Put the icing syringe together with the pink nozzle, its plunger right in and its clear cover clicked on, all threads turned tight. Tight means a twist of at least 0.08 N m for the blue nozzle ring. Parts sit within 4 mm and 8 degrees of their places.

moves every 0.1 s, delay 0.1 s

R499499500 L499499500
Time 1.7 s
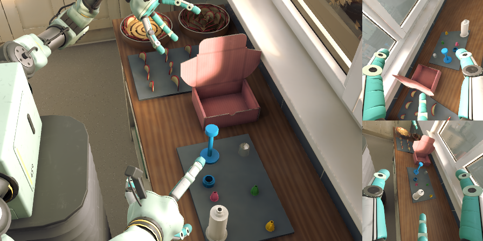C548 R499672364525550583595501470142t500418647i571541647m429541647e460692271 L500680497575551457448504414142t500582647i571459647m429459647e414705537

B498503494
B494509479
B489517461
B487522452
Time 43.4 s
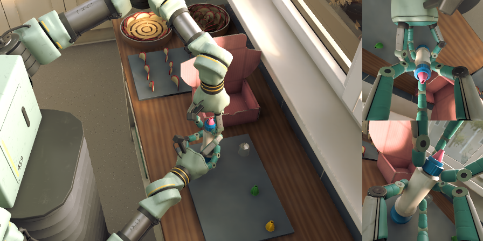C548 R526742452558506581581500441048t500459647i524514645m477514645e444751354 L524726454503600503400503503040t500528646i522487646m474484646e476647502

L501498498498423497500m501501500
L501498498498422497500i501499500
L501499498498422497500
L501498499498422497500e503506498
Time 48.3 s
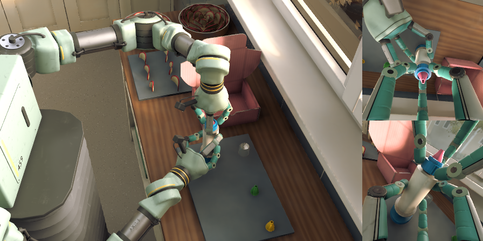C548 R526742452559507581581500441048t500459647i524514645m477514645e444751354 L524726454503600503426500567032t500523647i519489647m476486646e478684505

L501499501502577502500t500494498i492504497
L501498501502577502500
L502498500502578502500
L502498500503578502500
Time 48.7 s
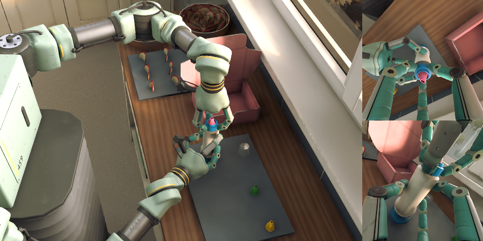C548 R526742452559507581581500441048t500459647i524515646m477514645e444751354 L524726455503600503498497600031t500522647i519489647m477487646e477677507

L502498499503578502500
L502499498503578502500
L502499497502578502500
L502498497502578502500
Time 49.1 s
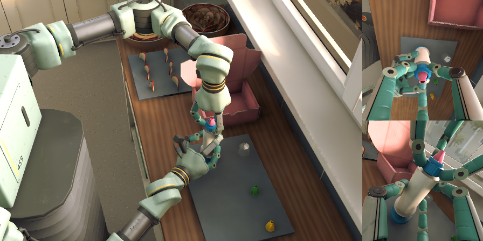C548 R526742452559507581581500441048t500459647i524515645m476514645e444751354 L525727455503600503572496569031t500522647i519489647m477486646e477671507

L502499497502578502500
L501499496502578502500
L501499496502578502500
L500499495502578502500
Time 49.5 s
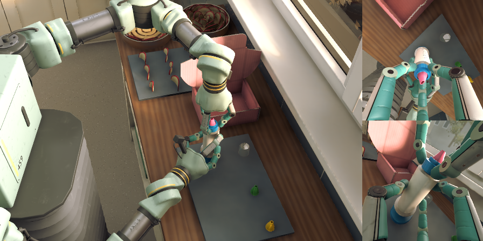C548 R526742452559506581581500441048t500460647i524515645m476514645e444751354 L525727455503600503600498494031t500521646i519489647m477486646e477666506

L500499495503578502500
L499499495503578502500
L498499496502578502500
L497499496502578502500
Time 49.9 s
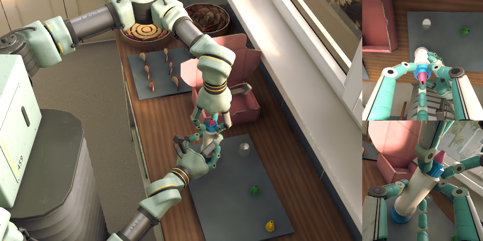C548 R526742452559506581581500441048t500459647i524515645m476514645e444751354 L525726454503600503564501423031t500521646i519488647m477486646e478661505

L497499496502578502500
L496499497502578502500i493506496m506505497
L496500497502578502500
L496499498502578503500
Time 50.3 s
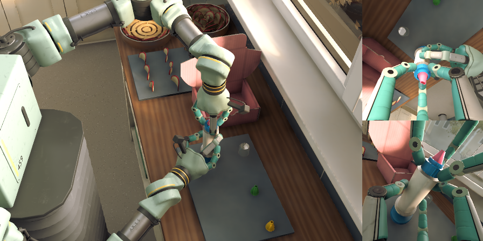C548 R526742452559506581581500441048t500459647i524515645m476514645e444751354 L525727453503600503487503401031t500521646i519488646m476486646e477658504

L496499499502578503500
L497499500502578502500
L497499500502578502500
L497499501502576502500
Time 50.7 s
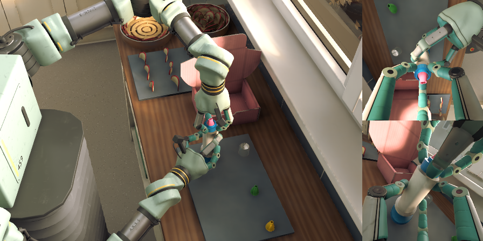C548 R526742452558506581581500441048t500459647i524515645m476514645e444751354 L524727453503600503419504442031t500521647i518489646m476487646e477654504

L497499501502565502500
L498499501502553501500
L498499500502543501500
L499499500501538501500t500496498i495504498m504502499e501493494
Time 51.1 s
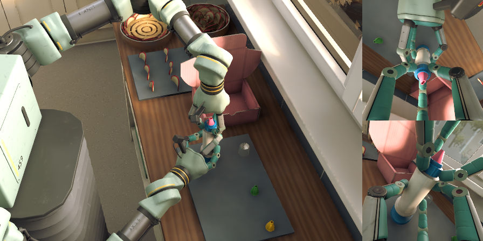C548 R526742452558506581581500441048t500459647i524514645m476514645e444751354 L524727454503600503400503506031t500521647i519489646m476487646e476652504

L499499500501530501500e500484491
L499498500501519501500
hold
L499499500500504500500
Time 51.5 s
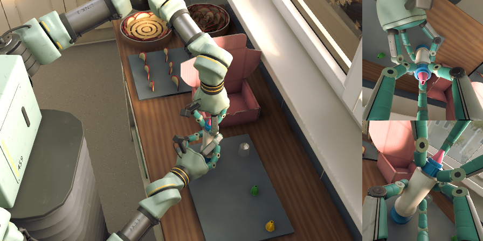C548 R526742452558507581581500441048t500459647i524515645m476514645e444751354 L524727454503600503407502536031t500522646i519489646m476486646e476648502

hold
hold
L499498499
L499498499500499500500t500498500i497502499m502501500
Lt500501500i499500500m500501500
